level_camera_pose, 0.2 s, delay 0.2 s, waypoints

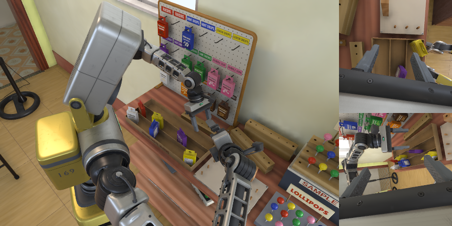R 148 647 540, -11 47 88, 44 81 -38, 110. L 135 817 752, 25 91 -34, -82 0 -58, 66. Base. Camera 1002, -1 70 71, 100 1 0
R537662385489547588544581462110 L534704438525591466418500442066 B500500500

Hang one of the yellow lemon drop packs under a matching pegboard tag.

R537662385489548587544581461110 L524713424496591458400500509066
